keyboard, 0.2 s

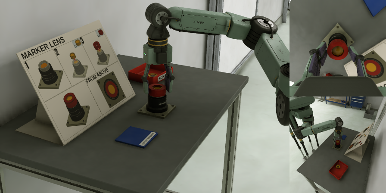R 44 640 1485, 0 100 0, -95 0 -31, 65. Camera 727, 0 41 91, 100 0 0

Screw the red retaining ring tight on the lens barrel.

> q23
